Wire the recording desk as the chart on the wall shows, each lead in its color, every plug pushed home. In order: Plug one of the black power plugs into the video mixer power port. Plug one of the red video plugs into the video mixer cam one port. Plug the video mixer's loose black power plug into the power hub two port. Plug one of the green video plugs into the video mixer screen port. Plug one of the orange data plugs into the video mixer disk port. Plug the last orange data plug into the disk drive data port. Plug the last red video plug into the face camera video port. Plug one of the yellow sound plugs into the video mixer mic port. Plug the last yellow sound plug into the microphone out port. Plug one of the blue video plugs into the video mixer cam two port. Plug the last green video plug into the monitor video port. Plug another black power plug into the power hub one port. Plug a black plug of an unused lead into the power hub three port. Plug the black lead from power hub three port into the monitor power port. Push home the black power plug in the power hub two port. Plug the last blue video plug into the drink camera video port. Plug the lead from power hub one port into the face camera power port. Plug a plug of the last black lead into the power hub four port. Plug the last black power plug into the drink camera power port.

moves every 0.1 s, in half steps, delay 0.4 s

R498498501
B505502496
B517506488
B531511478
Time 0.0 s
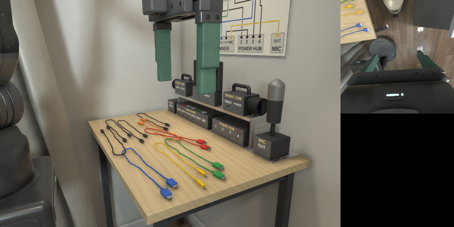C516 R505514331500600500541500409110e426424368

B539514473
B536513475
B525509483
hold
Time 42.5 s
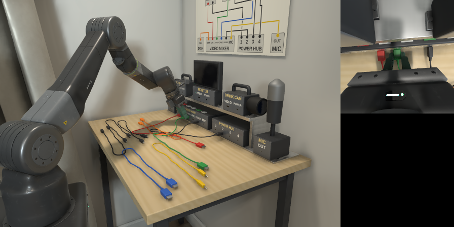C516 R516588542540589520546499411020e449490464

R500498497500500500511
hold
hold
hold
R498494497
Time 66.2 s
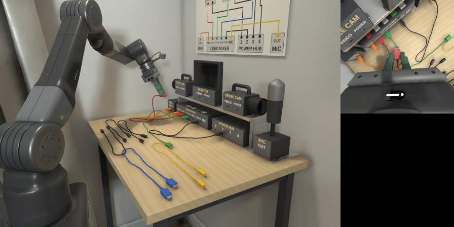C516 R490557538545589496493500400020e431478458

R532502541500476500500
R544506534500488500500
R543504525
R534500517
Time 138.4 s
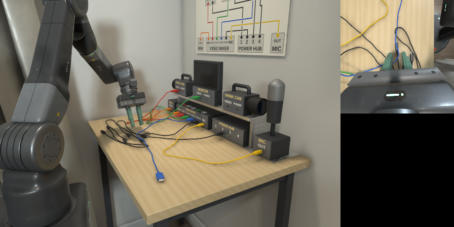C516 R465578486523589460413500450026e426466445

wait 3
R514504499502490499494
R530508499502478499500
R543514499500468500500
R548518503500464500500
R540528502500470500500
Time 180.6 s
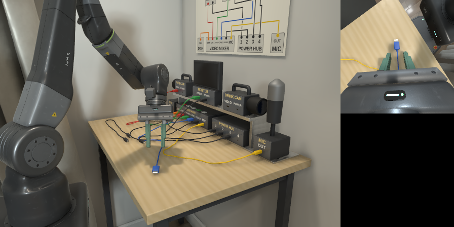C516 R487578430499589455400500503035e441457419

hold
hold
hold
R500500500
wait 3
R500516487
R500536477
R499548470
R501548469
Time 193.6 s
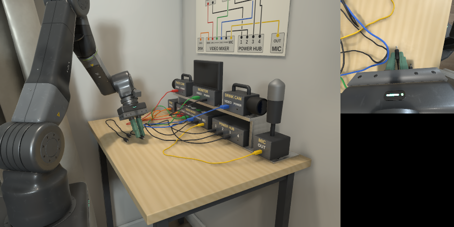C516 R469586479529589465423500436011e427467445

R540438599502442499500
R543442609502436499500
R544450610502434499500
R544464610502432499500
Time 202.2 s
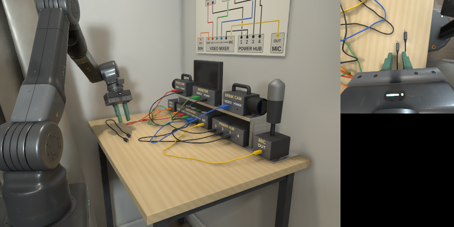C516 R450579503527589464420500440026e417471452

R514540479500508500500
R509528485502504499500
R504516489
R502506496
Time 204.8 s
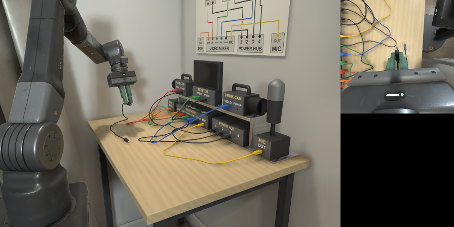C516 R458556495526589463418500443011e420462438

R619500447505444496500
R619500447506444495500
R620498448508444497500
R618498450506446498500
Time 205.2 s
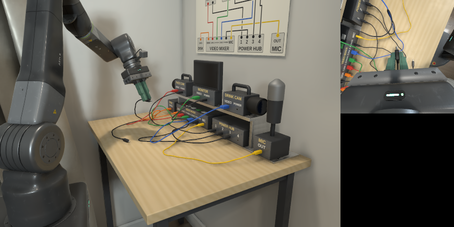C516 R480553486538589477442504419011e425456426

R617500448506446498500
R616500449507448499500
R612498452507450499500
R605504455504452499500
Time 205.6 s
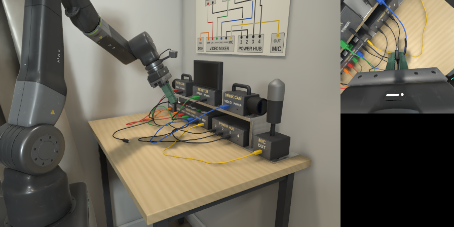C516 R506553475545589498480508402011e431453414

R593514460504458499500
R569538468503468500500
R547562478502478499500
R524588489502486499500
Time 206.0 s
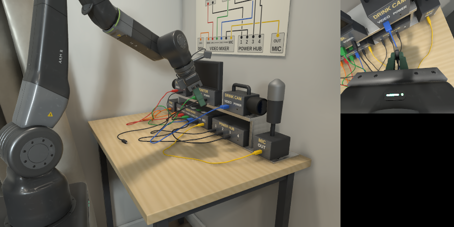C516 R531553465541589520519513403011e440454410

R509604495
R507600499
R512580506
R516554508
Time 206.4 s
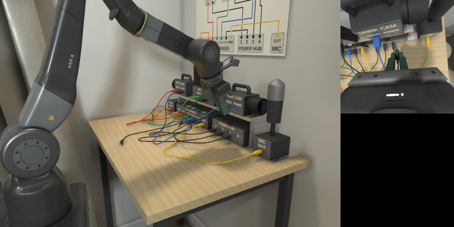C516 R547561458535588532543516411011e454459411

R517534509
R512516506
R507508502
hold
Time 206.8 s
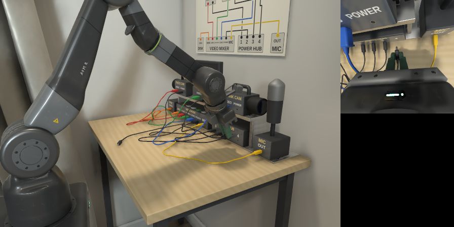C516 R550582458534588533545516412011e466466417

hold
hold
hold
hold
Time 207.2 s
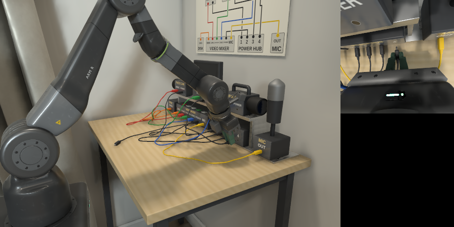C516 R553587460534588533545516412011e471470420

hold
hold
R498498501
hold
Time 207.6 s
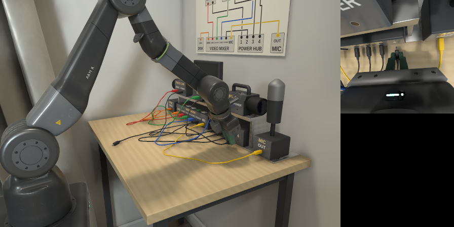C516 R553587460534588533545516412011e471470420

hold
hold
R503498500498500501500
R507498502
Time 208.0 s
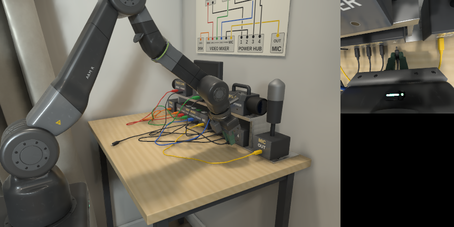C516 R553587460534588533545516412011e471470420

R511498504
R512500506
R516500508
R520500509502500499500
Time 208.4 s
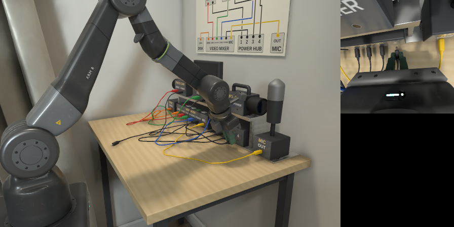C516 R554587460534588533545515412011e471470420

R524502511503500495500
R526504513
R520504509503502495500
R517504509
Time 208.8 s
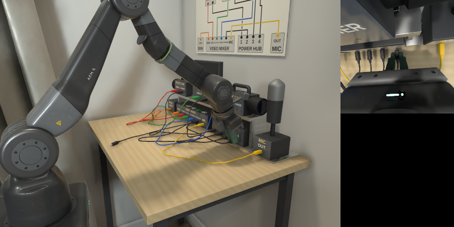C516 R556587461533589532545516412011e473472421

R508500504500500497500
R499498498499500498500
R496498498500500500500
hold
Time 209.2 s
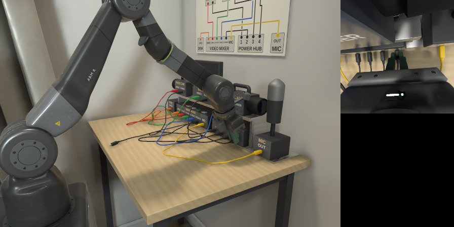C516 R557587462533588533545516412011e474473421

hold
hold
hold
hold
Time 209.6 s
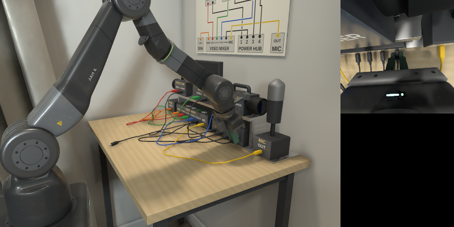C516 R557587462533588533545516412011e473472421

hold
R496498498
hold
hold
R496498498498500501511
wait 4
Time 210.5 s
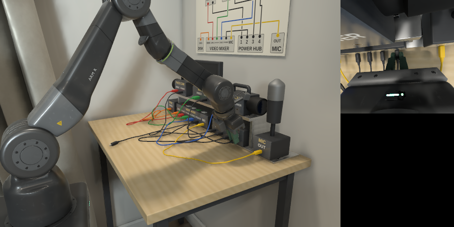C516 R557587462534588533545516412011e473472421

hold
R493490495
R483472491
R470450488500496500504
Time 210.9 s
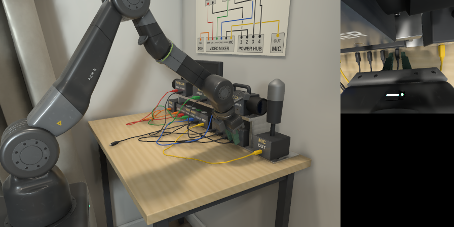C516 R557587462533589533545516412022e473472421

R461430490500488500500
R458410495499476498500
R451392503499462498500
R443394509499448498500
R436412512499438498500
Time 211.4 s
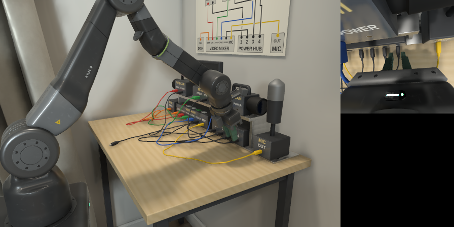C516 R553582460533589533546516413022e468468419

R433442515499432498500
R430472515499430498500
R430490515499430498500
R430496515499430498500
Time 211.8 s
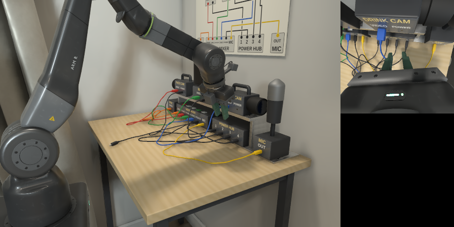C516 R543561461524588540568514428026e455459410

R430498515499430498500
R430500515500432497500
R430500515502432499500
R429500513502432499500
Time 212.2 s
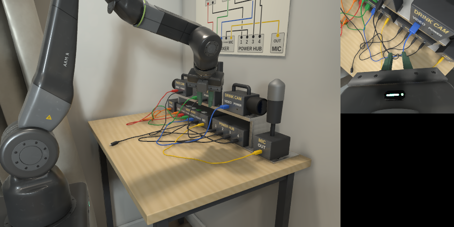C516 R528553464504589546595512470026e450456407

R430502512502432499500
R430506515502432499500
R430512515502432499500
R432516513502432499500
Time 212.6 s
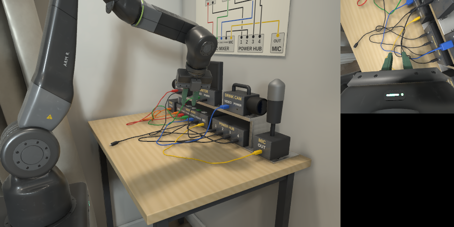C516 R513552467482589542597509521026e449456408

R430522512503432498500
R430528512503432498500
R430528512502432499500
R432528513503432500500
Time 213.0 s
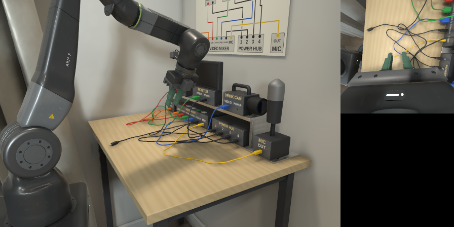C516 R498554470465589529574508567026e448457413

R430528515503432500500
R432530513503434500500
R430530512503434500500
R430528512504432502500
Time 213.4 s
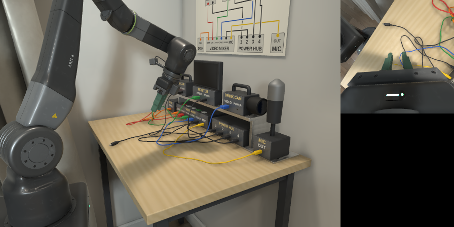C516 R483560473456589509531505595026e446458420

R432528513504434502500
R433528512503436500500
R439526510503440500500
R448520508502448503500
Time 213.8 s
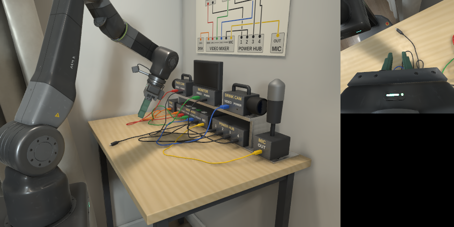C516 R468567476456589488480504598026e442460428

R461518505501462502500
R474520503501476502500
R486520501501488502500
R496514501
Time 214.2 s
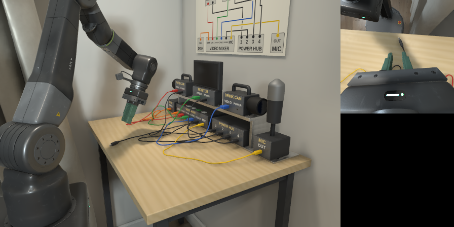C516 R454573479466589470436501577026e434462436

R499508498500498500500
hold
hold
hold
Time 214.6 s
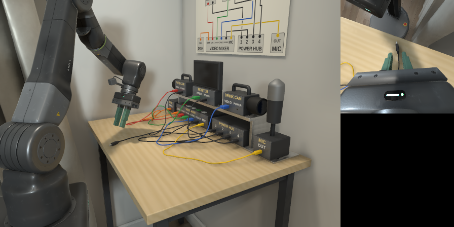C516 R448577481472589464421500561026e431464440

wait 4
R502500499
hold
hold
R500498497
hold
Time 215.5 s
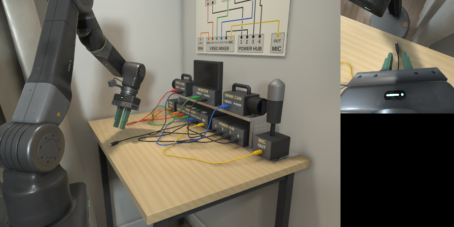C516 R447579481472589464421500561026e431465441

R499502496
R495516491
R489532486500496500500
R485546481500494500500
R484550480502494499500
R488540482
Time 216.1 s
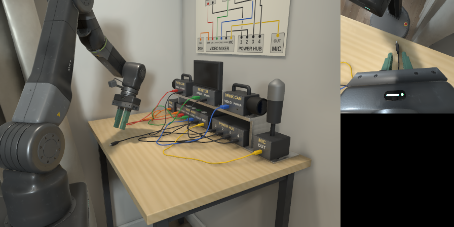C516 R448579480472589464421500561026e431465441

R492526486
R495514491
R498508494
hold
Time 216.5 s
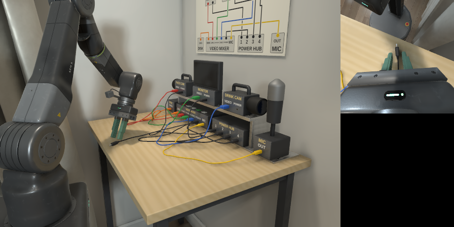C516 R444589477474589463418500558026e430467444

hold
R499498498500500500474
hold
hold
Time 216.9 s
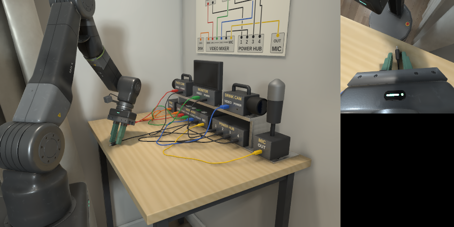C516 R444593475474589463418500558026e430468446

hold
hold
hold
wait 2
R500478500
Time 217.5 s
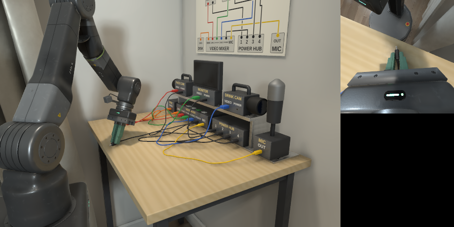C516 R444592475474589463418500558011e430468446

R502456499
R502436496500502500500
R506428495500508500500
R518438494500520500500
R532456492498534501500
R545470490498548501500
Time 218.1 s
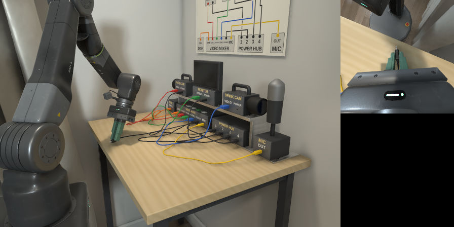C516 R444588475474589463418500558011e430466443

R554476488500558500500
R558474487500564500500
R560474486500566500500
R560474486500566500500
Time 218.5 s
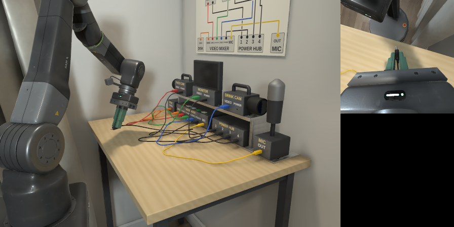C516 R448575474469589467428500569011e431461434

R560474486500566500500
R562474484500566500500
R562474484502566499500
R560474486500566497500
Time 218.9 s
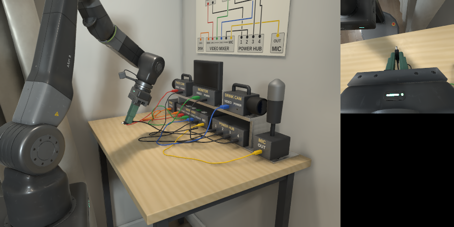C516 R460570472457589485467500595011e438459426

R558474487499566498500
R560476486500564500500
R560480486500564500500
R560482486500566500500
